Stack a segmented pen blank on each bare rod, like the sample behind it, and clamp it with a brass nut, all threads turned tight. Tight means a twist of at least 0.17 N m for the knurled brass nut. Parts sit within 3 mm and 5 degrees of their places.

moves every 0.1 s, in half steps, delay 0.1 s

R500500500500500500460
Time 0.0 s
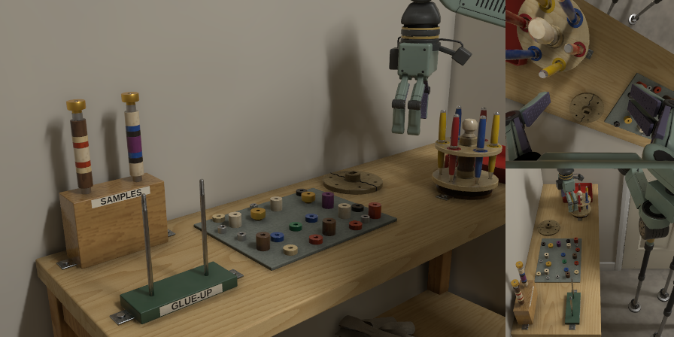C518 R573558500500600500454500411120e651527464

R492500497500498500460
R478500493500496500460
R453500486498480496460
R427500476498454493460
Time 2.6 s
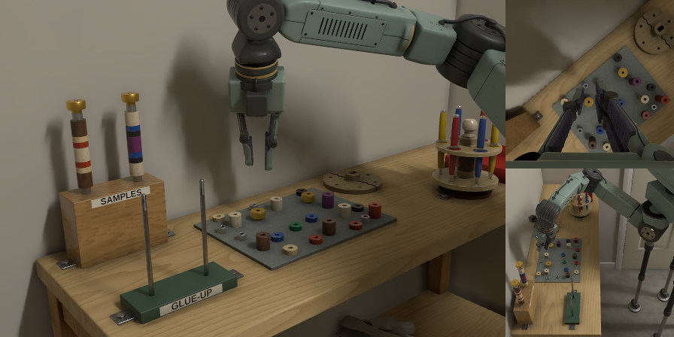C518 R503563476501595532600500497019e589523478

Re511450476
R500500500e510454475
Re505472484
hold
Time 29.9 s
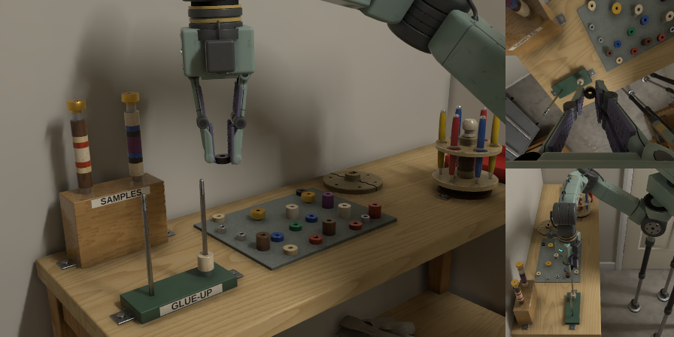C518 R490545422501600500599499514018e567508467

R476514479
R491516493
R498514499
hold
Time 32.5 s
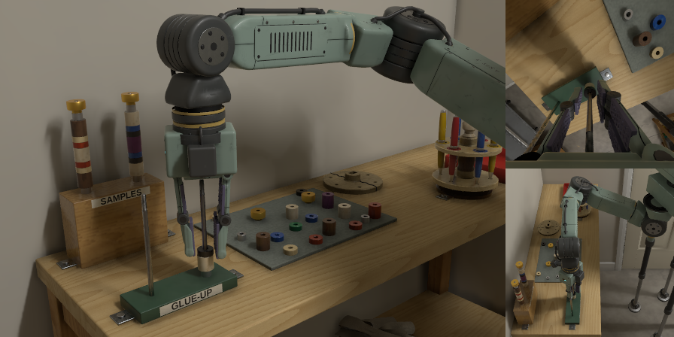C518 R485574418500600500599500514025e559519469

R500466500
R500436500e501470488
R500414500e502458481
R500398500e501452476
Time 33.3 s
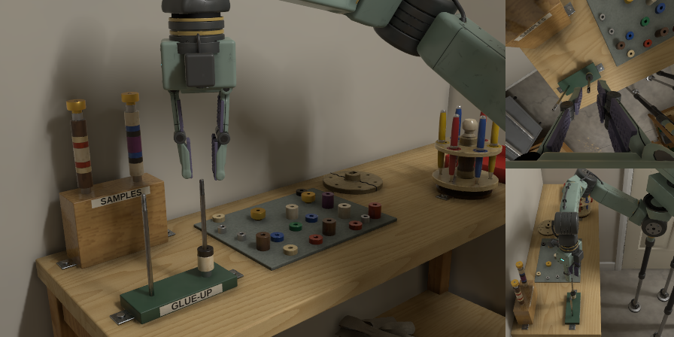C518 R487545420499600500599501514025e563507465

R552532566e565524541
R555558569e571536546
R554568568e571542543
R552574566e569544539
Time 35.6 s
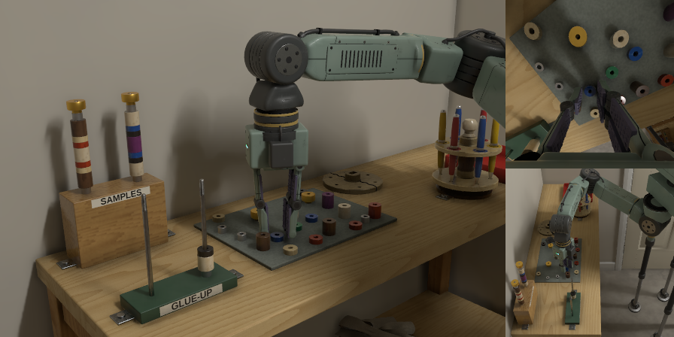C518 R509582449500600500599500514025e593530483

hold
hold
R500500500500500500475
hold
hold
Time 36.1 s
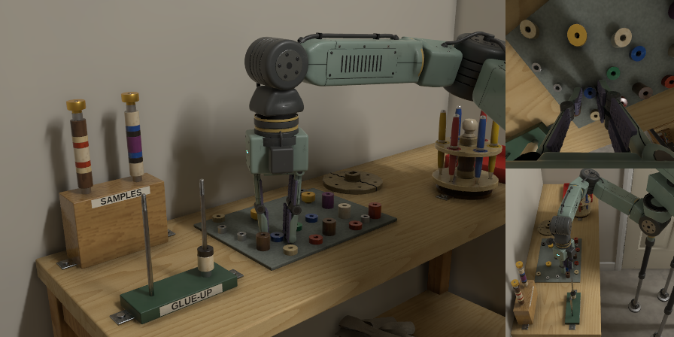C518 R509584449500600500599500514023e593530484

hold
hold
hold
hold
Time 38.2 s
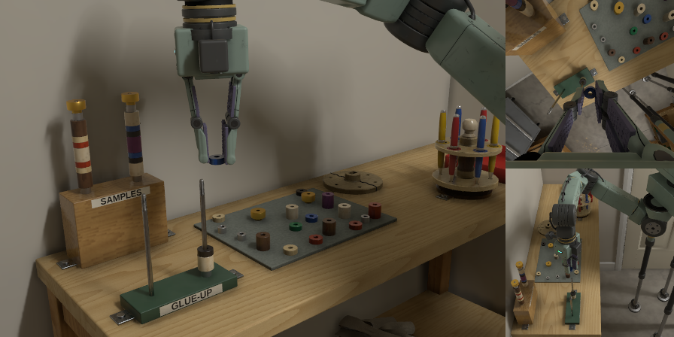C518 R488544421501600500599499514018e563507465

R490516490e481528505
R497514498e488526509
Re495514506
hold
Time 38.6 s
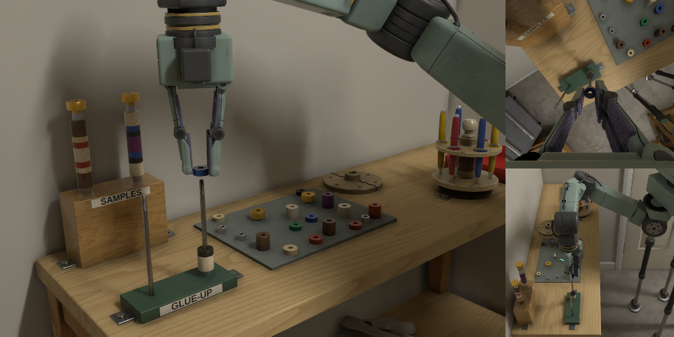C518 R485547417500600500599500514018e558511465

hold
hold
R500504503
R500506503
R500508500
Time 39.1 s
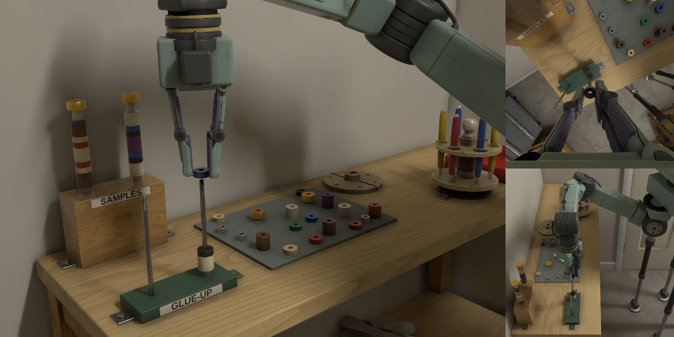C518 R485547417500600500599500514018e558511465

R500512500
R500524500
R500536500
R500554500e503522512
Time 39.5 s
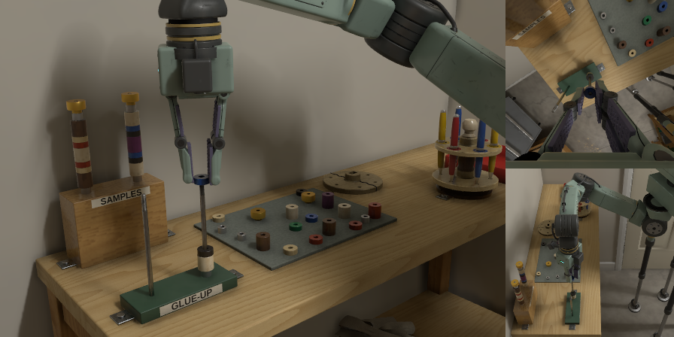C518 R485550418500600500599500514018e558513466

R500568500e504526514
R500574500e502532514
R500570500e500530513
R500552500
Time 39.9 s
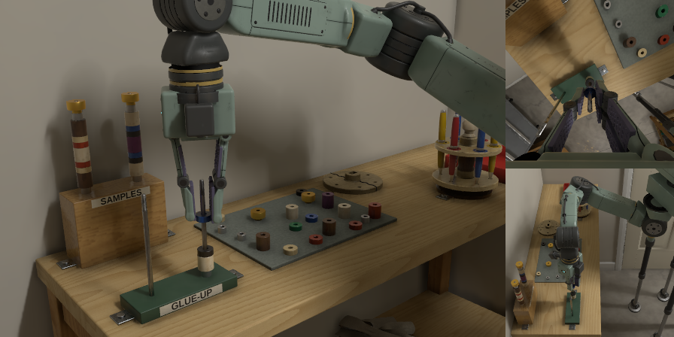C518 R485566417500600500599500514018e558520469

R500532500
R500514500
R500504500
hold
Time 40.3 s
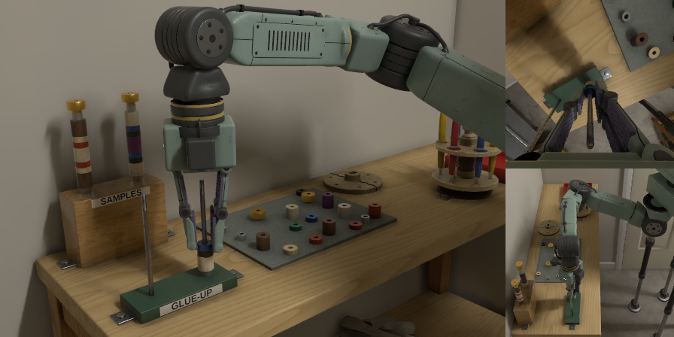C518 R485572417500600500599500514018e558522470

hold
R500500500500500500510
R500500500500500500507
hold
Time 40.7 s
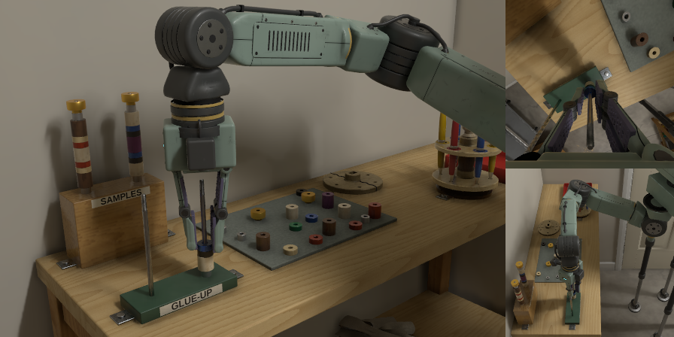C518 R485572417500600500599500514023e558522470

hold
hold
hold
R500486500
R500468500
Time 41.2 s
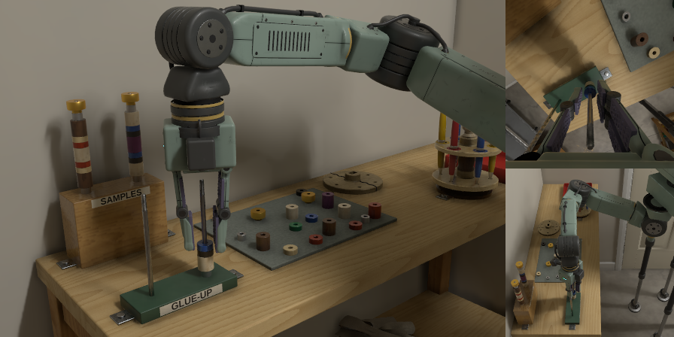C518 R485571418500600500599500514025e558522470

R500440500
R500416500e502460484
R502404501e502452478
R505402504e503454480
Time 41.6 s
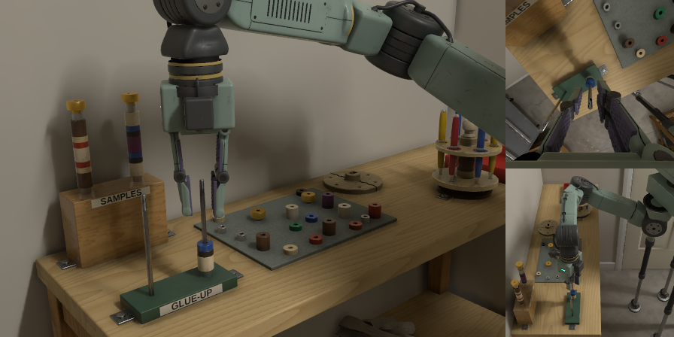C518 R485557418500600500599500514025e558517468

R514428518e515470494
R527456537e533486510
R545492559e555506531
R557516573e571522543
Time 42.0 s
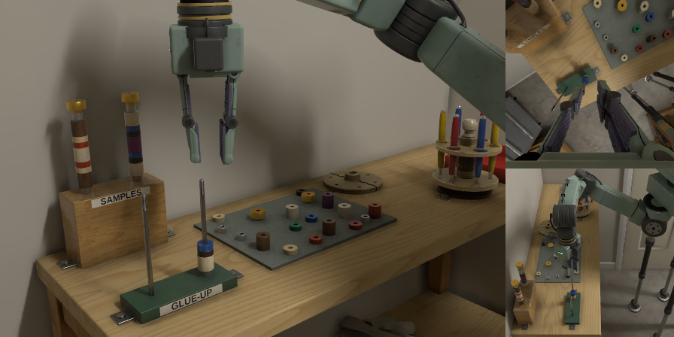C518 R491544425500600500599500514025e565511468

R562530580e578532546
R562536580e580532540
R562538580e581534536
R562538580e580536530
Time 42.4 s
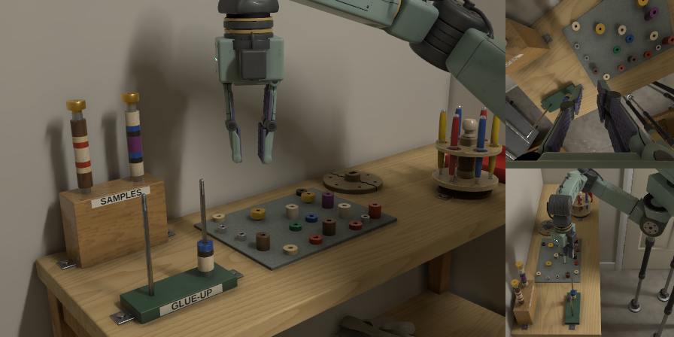C518 R504551442499600500599501514025e582518478

R562540580e589518519
R561538578e592504509
R561536578e586512507
R561538578e579524506
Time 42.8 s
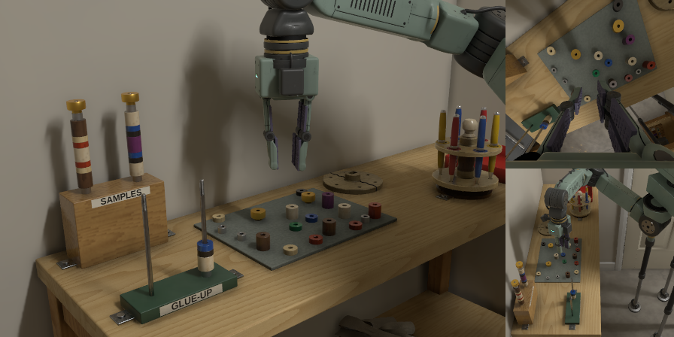C518 R515559458500600500599500514025e597521481

R562540580e582508496
R560540575e576504491
R555544569e565522495
R545550559e550532498
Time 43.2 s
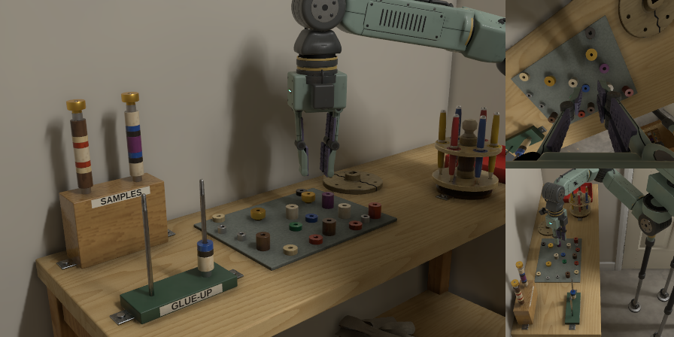C518 R529569476500600500599500514025e618526481

R530546539e533530500
R512534517e514518501
R502518504
R500506500
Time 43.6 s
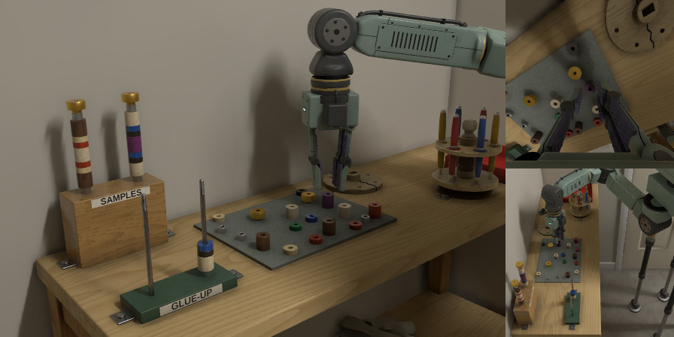C518 R533576482500600500599500514025e622530481

hold
hold
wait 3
R502508501
R502518501
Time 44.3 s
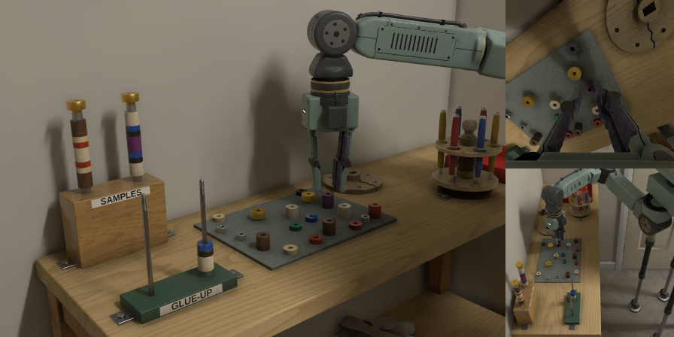C518 R533577482500600500599500514025e622531482

R500522500
R500520500
R500514500
hold
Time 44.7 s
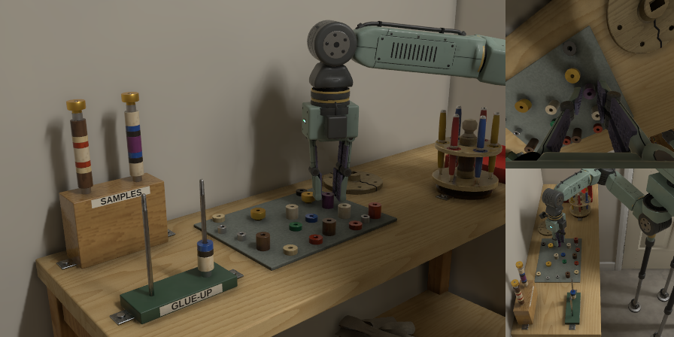C518 R533581482500600500599500514025e623533482

hold
R500498500500500500475
hold
hold
hold
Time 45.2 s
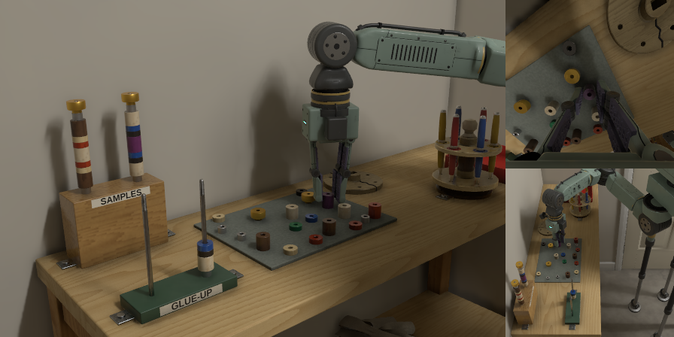C518 R533581482500600500599500514020e623533482

hold
hold
hold
hold
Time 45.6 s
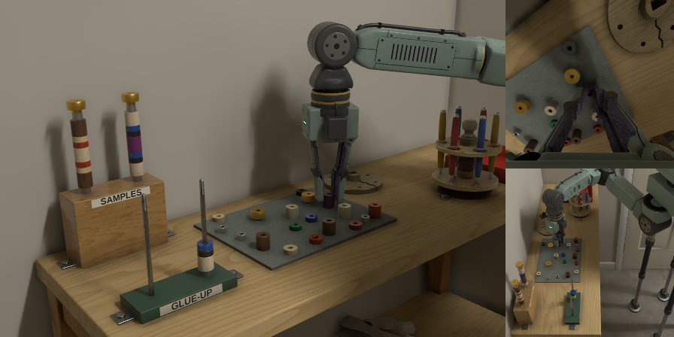C518 R533581482500600500599500514018e623533482

R500486500
R500468500
R497440498500502500500e492464494
R492422491500506500500e486452492
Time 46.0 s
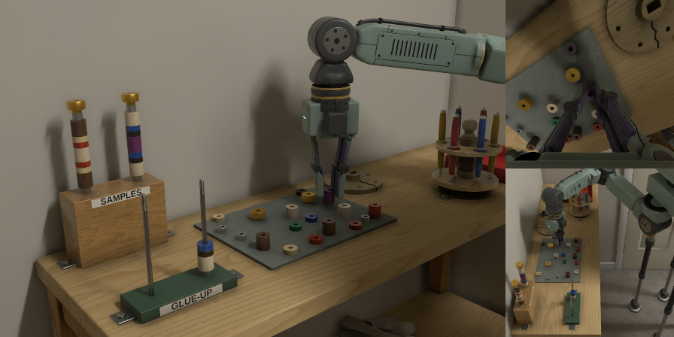C518 R533576482500600500599500514018e622529481

R473420466500512500500e468448492
R455432441500518500500e449448493
R441450426500524500500e437450493
R438462420500528500500e432454492
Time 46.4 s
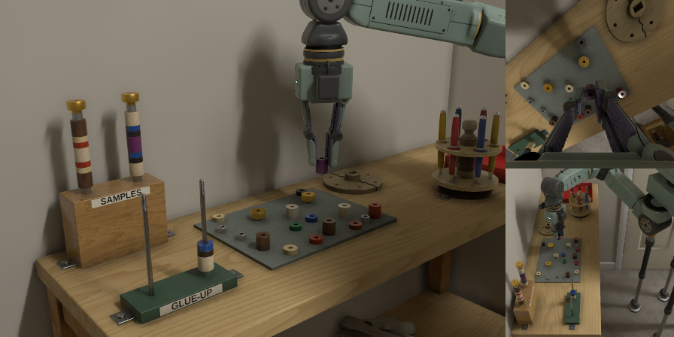C518 R526560473500600501600500503018e612518479

R436466419500528500500e430454488
R436468419499526502500
R434466415497526500500e418482491
R436466419499528502500e416486487
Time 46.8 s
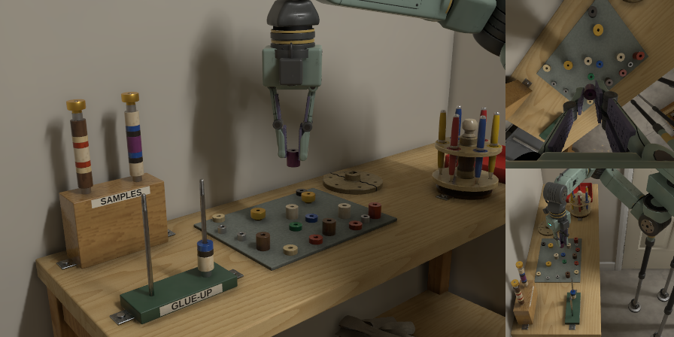C518 R513553455500600501598500482018e596510477

R435468418500528500500e411488483
R435468418500528500500e409490479
R436468419499526502500e409496477
R438470418499526502500e408496468
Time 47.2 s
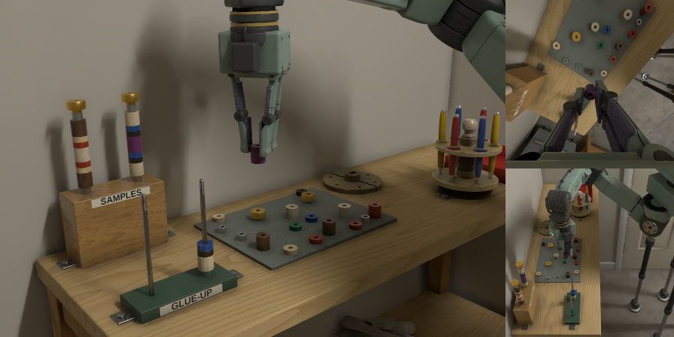C518 R501547439500600500594500465018e581508473

R436478419500524500500
R441486426500520500500
R458500447500514503500
R477512471e472510491
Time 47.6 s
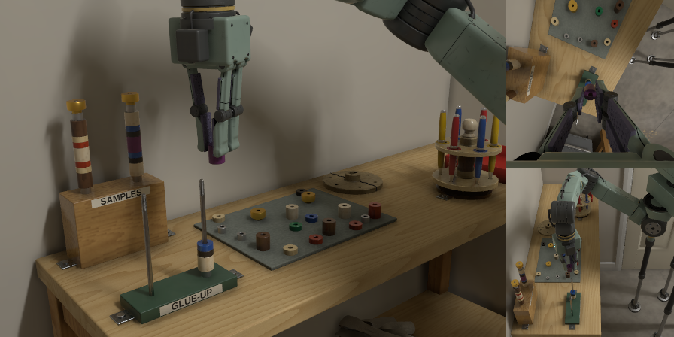C518 R488542422501600500586499449018e563506464

R492516491e483524505
R498514499e488526509
R500508500
hold
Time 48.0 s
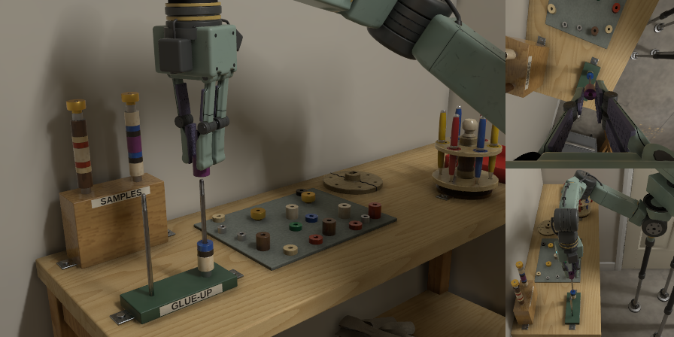C518 R485544418500600500585500447018e558510464

hold
hold
R500506500
R500512500
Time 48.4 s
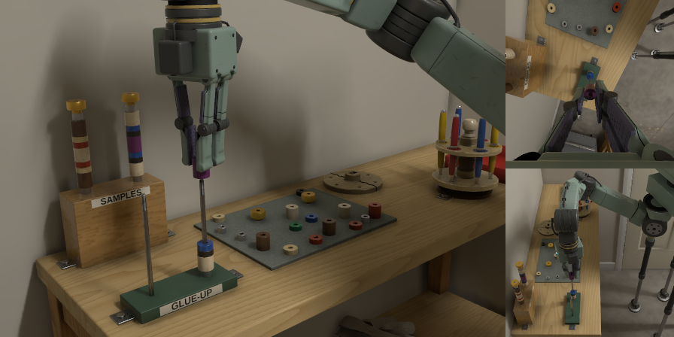C518 R485545418500600500585500447018e558510464

R500520500
R502530501
R500546503
R499562502e502524514
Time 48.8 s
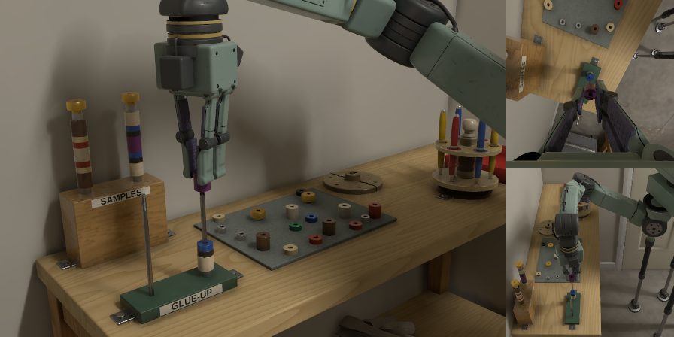C518 R485552418499600500585501447018e558514466

R500570500e502526514
R501566498e502528514
R500550500e500524510
R500532500
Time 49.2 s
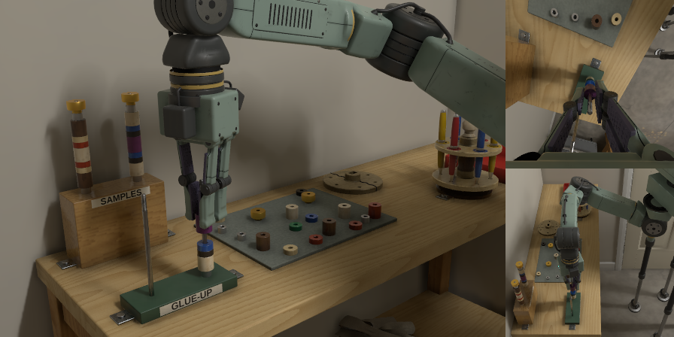C518 R485565418500600500585500447018e558519469

R500514500
hold
hold
R500500500500500500510
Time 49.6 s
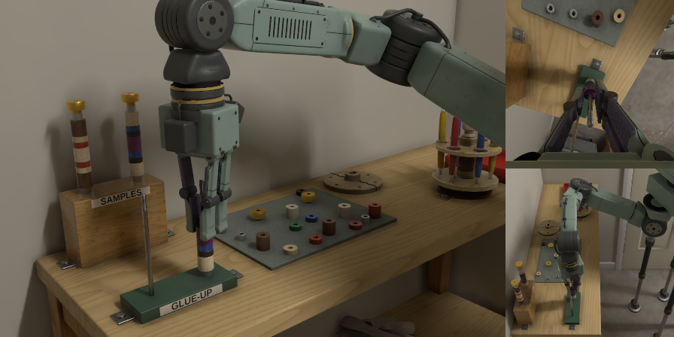C518 R485567418500600500585500447018e558520469

R500500500500500500505
hold
hold
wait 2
R500484500
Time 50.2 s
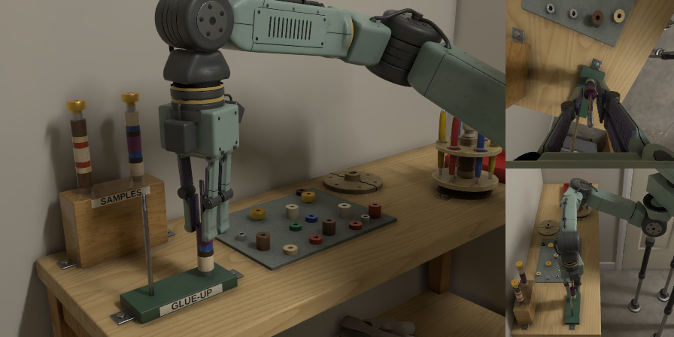C518 R485567418500600500585500447023e558520469

R500466500
R500438500500504500500e500468487
R502416501500508500500e502456481
R505408507500514500500e506452479
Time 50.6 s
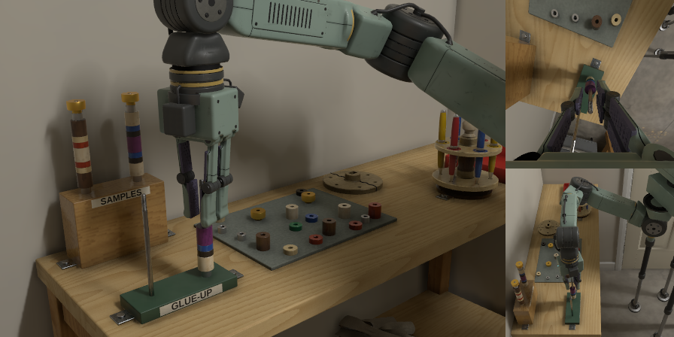C518 R485560418500600500584500446023e558517468

R509420517500518500500e513462487
R521456542500520500500e531480506
R534492567498520499500e551500525
R543516587498520499500e566514536
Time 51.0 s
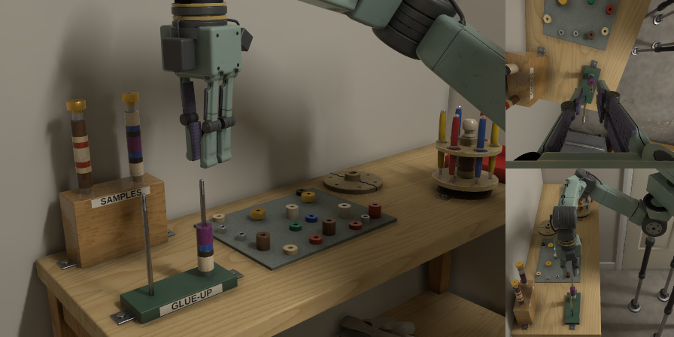C518 R488544424499600500576501435023e566510468

R545528592500520500500e570518537
R546534590501520498500e571522536
R548536594501520498500e569524532
R547536596501520498500e570526527
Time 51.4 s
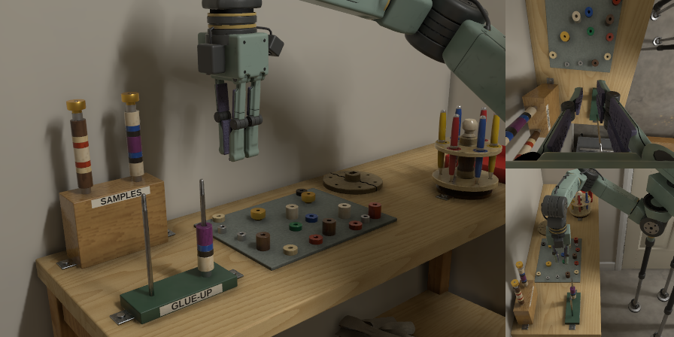C518 R498550444500600500565500424023e581514476

R547536596500522500500e568526523
R547536593500522500500e566526519
R547536593500520500500e562526516
R545534592501520498500e557526512
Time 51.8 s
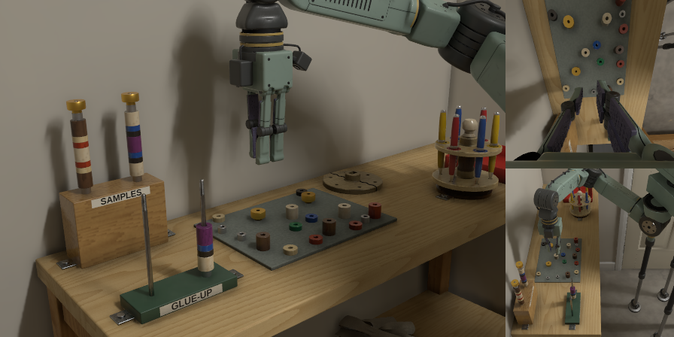C518 R507558464500600499552500415023e595520481

R547536593501520498500e555522508
R548536594501520498500e552520505
R547538593500520500500e548522504
R541542583502518501500
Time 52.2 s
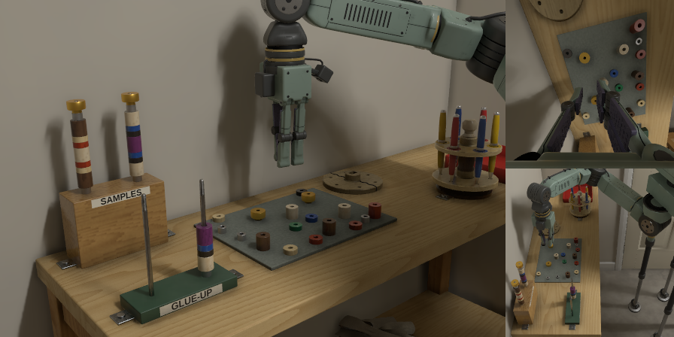C518 R516564482500600499541499409023e604524482

R534548570503514500500
R524546547
R510534520500502500500
R503518505
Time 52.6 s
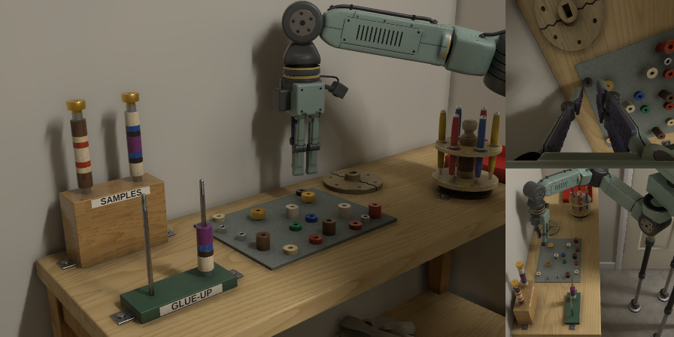C518 R523574497500600500531500405023e610530483

hold
hold
hold
hold
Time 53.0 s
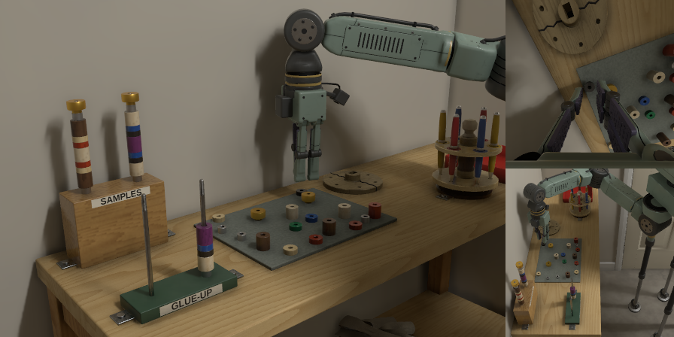C518 R523576498500600500531500405023e611532484

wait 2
R498508499
R498516499
R498526499e502506501
R499530502
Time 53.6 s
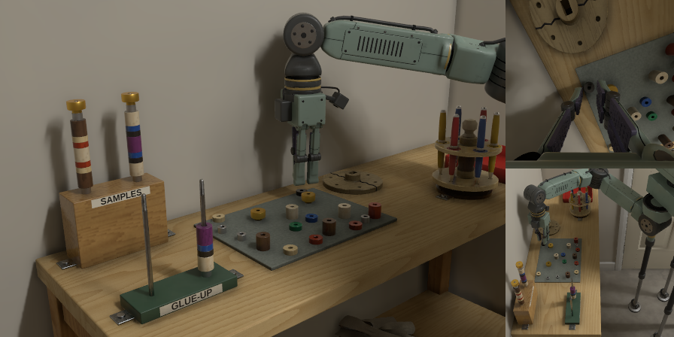C518 R523579498500600500531500405023e611533484

R500528500
R500520500
R500510500
hold
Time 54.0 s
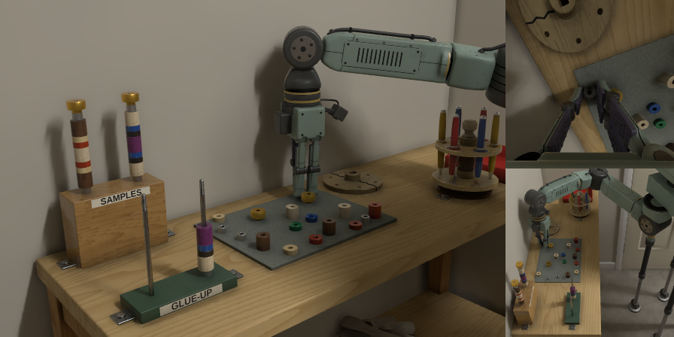C518 R523584498500600500531500405023e612535484

hold
R500500500500500500477
hold
hold
hold
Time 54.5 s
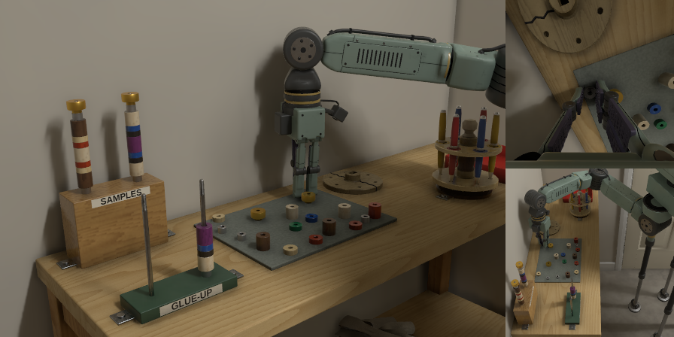C518 R523584498500600500531500405019e612535484

hold
hold
hold
hold
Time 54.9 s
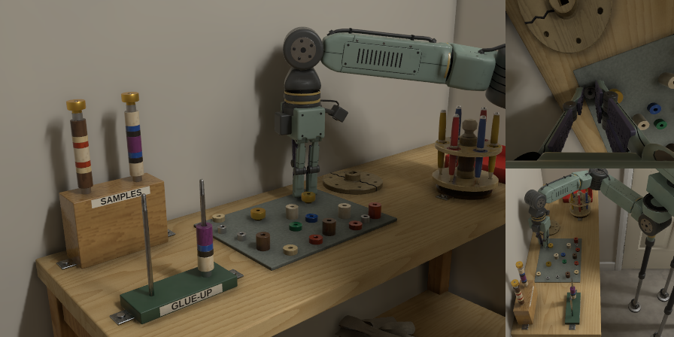C518 R523584498500600500531500405018e612535484

hold
hold
R500486500
R500470500
R500444497e491470495
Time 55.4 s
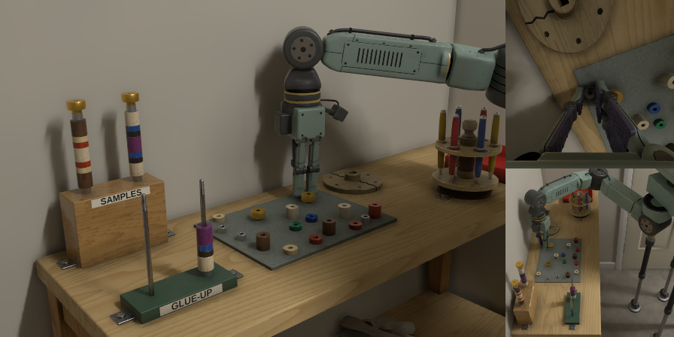C518 R523583498500600500531500405018e612535484

R495424491e489456491
R482422465e479454491
R468434437e468460492
R459452419e464470494
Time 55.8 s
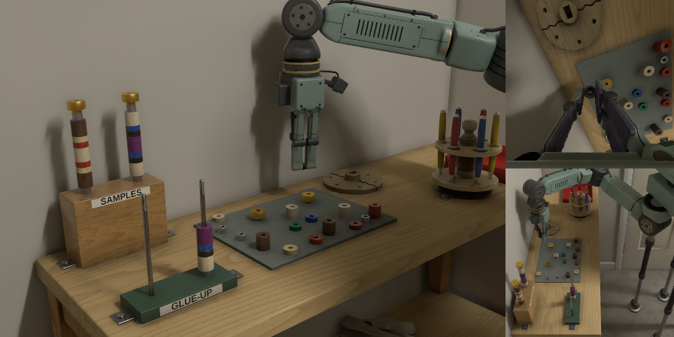C518 R521569495499600500531500405018e609527483

R455464411e457472494
R455470408e453470491
R453470407
R453470407
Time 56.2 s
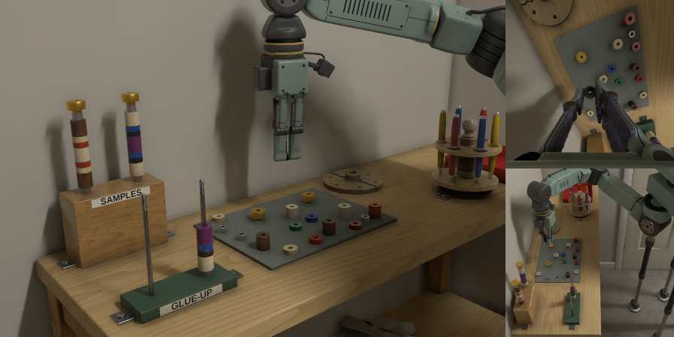C518 R513560476500600500531500405018e600520481

R453470407e443472485
R455472408e442466480
R455470406
R455470408
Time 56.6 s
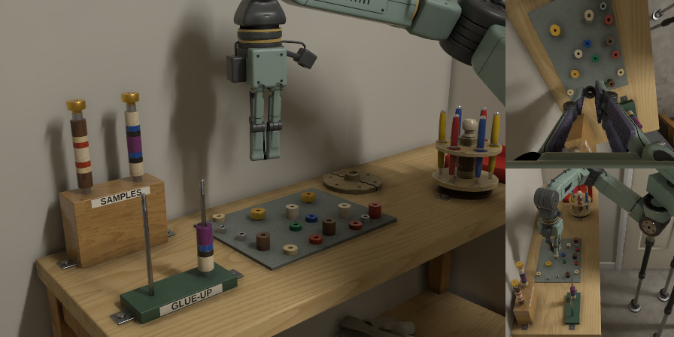C518 R502553453500600500531500405018e585512476

R452470409e434472471
R454474410e432476467
R455476411e423500472
R457480410e421506471
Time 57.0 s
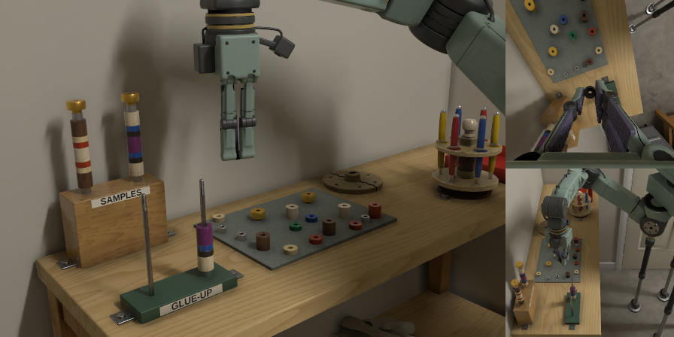C518 R494547436500600500531500405018e574508471

R461490421e436496468
R472502445
R484512469
R493516489
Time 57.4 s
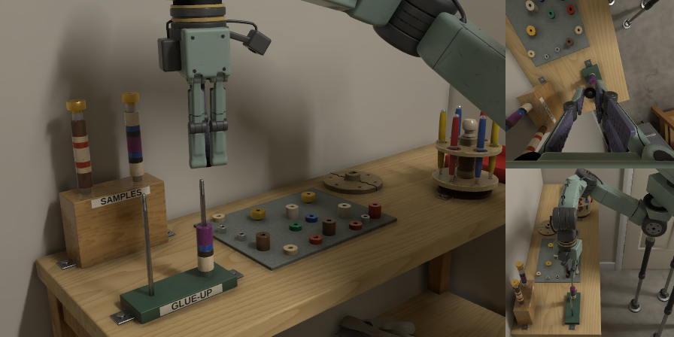C518 R486545418500600500531500405018e559509464

R498512496
R500506500
hold
hold
